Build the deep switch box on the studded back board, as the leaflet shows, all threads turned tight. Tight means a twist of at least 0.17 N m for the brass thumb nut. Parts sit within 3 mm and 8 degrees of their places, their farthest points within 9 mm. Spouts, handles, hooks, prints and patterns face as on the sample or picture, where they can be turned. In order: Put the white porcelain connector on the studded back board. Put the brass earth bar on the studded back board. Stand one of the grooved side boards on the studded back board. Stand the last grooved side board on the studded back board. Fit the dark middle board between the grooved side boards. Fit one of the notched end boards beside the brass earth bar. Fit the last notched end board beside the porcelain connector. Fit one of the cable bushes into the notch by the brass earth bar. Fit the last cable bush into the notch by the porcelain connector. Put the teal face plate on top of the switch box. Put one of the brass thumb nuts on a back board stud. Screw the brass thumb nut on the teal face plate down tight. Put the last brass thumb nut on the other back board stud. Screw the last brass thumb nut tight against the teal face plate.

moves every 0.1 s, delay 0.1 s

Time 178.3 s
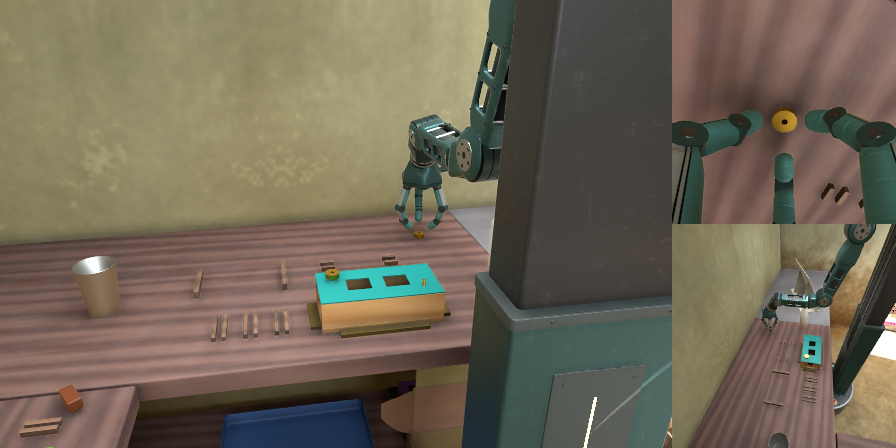C523 R548622539500600500493500400043t500470653i526515652m474515653e562559458

R500503500
R500507500
R499513500
R499516500t500503500i498499500m503498500
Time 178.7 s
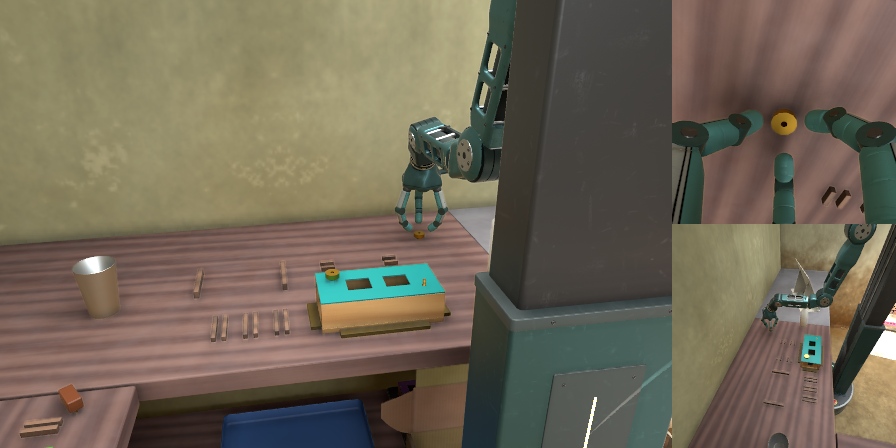C523 R548624539499600500493500400043t500470653i526515652m474515653e562559458

R500514500t500505500i496497500m505497500
R500509500t500505500
R500504500t500505500i496497500m505497500
Rt500505500i496497500m505497500
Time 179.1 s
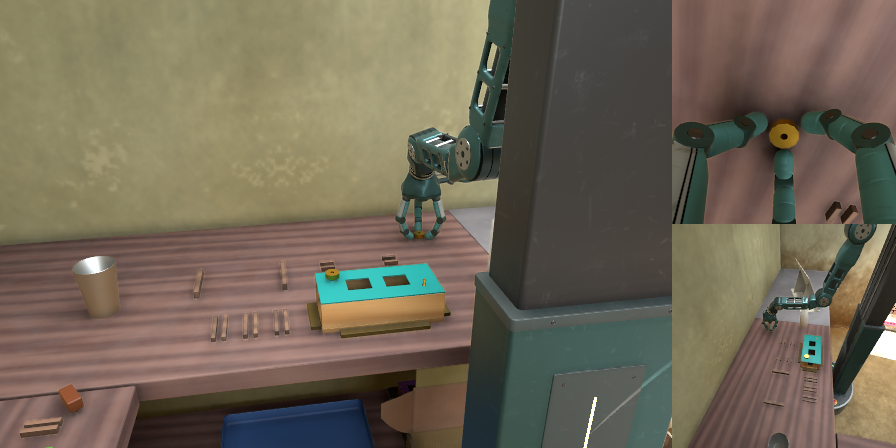C523 R548630539500600500493500400034t500475653i522513653m478513653e562558459

Rt500505500i496497500m505497500
R500500500t500505500i496497500m505497500
Rt500505500i495497500m505497500
Rt500501500i495497500m501500500
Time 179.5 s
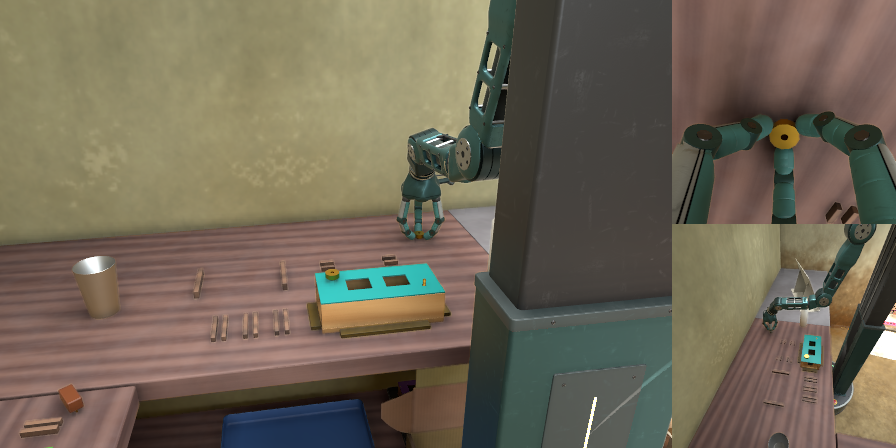C523 R548630539500600500493500400024t500480653i518510653m483510653e562558459

Rt500503498i496498498m505497497
Rt500507496i492495495m509495495
hold
hold
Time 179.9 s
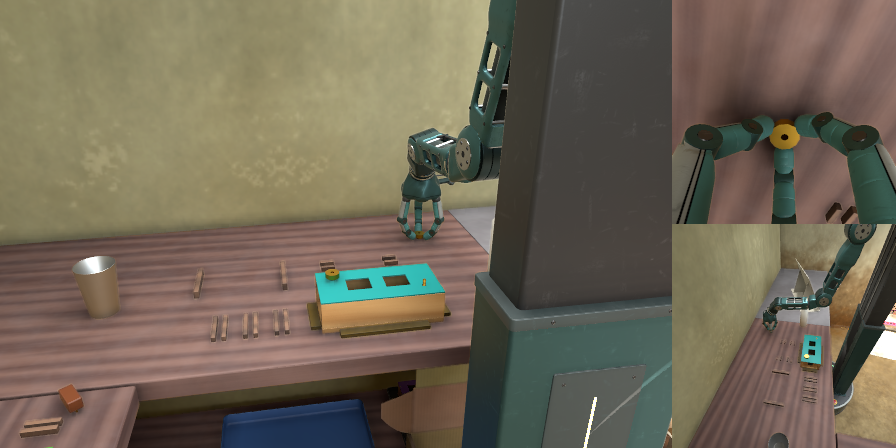C523 R548630539500600500493500400021t500481652i517510653m484509652e562558459

Rt500506498
hold
R500497500
R500493500
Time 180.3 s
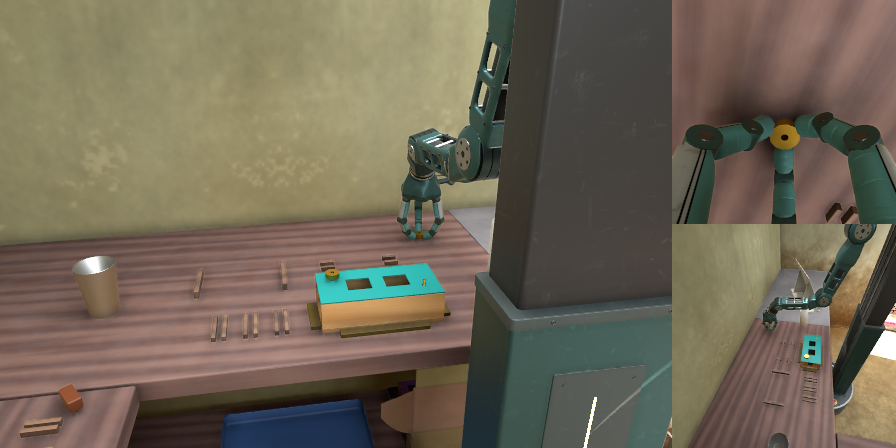C523 R548630539500600500493500400021t500481652i517510652m484509652e562558459

R500488500
R500485500
R500486500
R500490500
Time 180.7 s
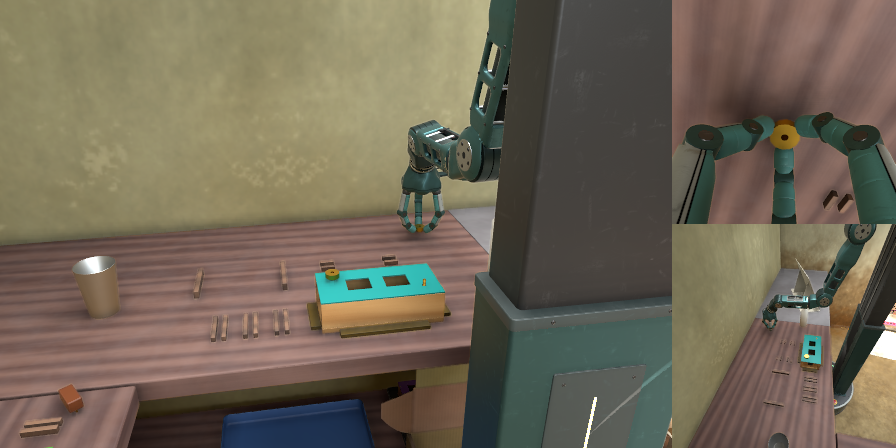C523 R548624539499600500493500400021t500481652i517510652m484509652e562558458

hold
hold
hold
R498493493501499500500
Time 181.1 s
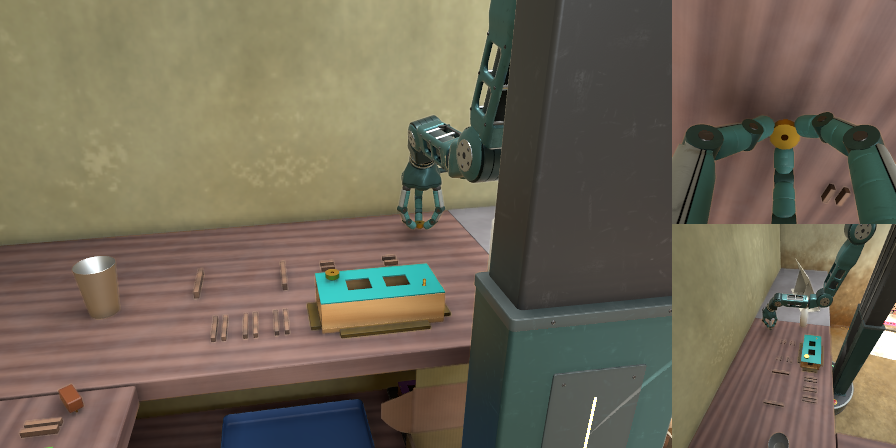C523 R548623539500600500493500400021t500481652i517510652m484509652e562559458

R495484485503497500500
R492474473503494500500
R489467466501493500500
R491472471499494499500
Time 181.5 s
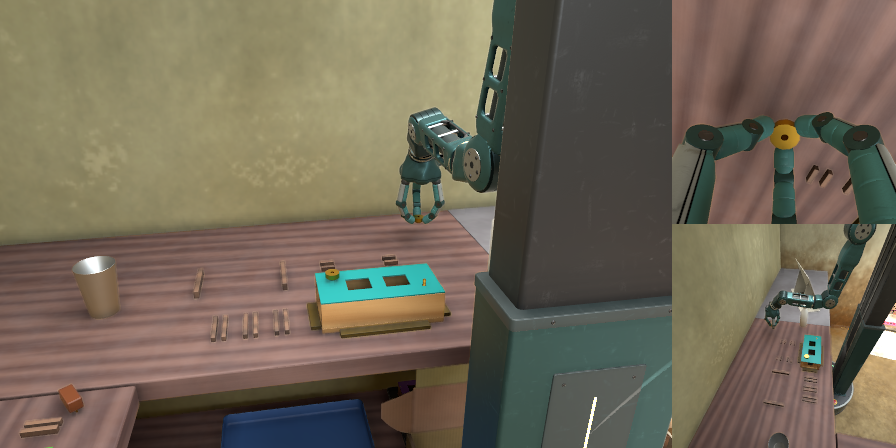C523 R546615531500600503499503400021t500481652i517510652m484509652e563560450

R493482480498495499500t500507497i491495496m509494496
R497493491t500508497i490494495m511494495
Rt500509496i489494494
R500500501499500500500
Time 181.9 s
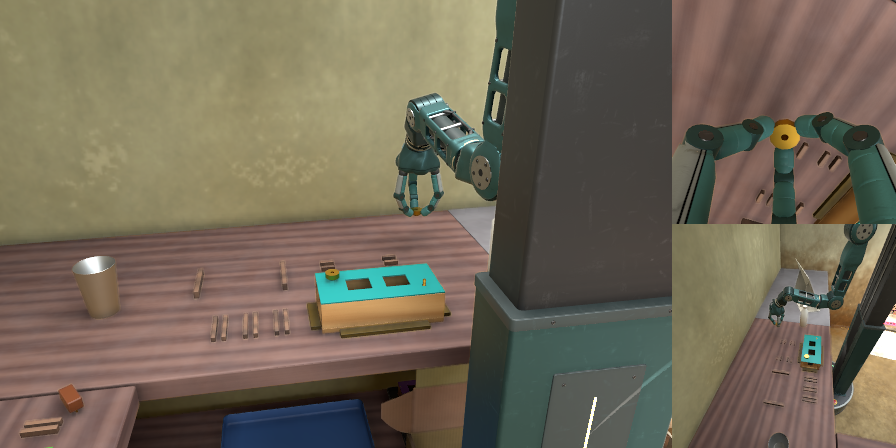C523 R543608524500600502505502400021t500482652i517510652m484509652e565561443

hold
hold
B499500500
B492500503
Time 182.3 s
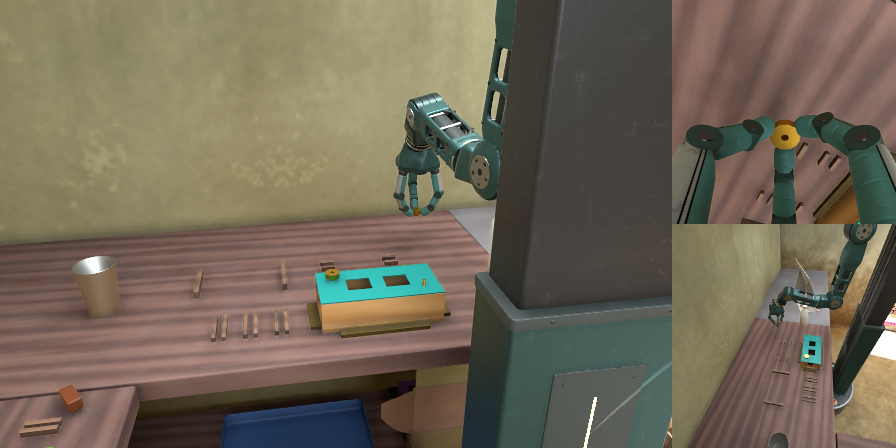C523 R543608524500600501505501400021t500482652i517510652m484509652e565561444

B480500509
B465499516
B452499522
Rt500505498i493496497m507496497 B443499525
